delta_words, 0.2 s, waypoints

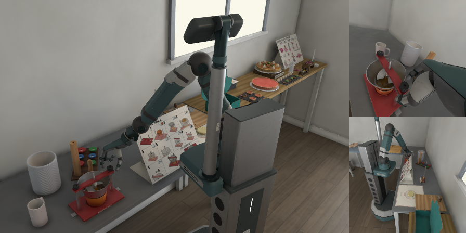R -265 891 1142, -11 94 -34, -96 -2 27, 32, tips 15 14 124, 15 79 126, 6 43 74. Base. Camera 1039, 1 48 87, 100 -2 0

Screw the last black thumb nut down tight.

R right 2 near 1 tipaway 4 ccw 5 tipright 2 open 1t500500500i500500500m500500499
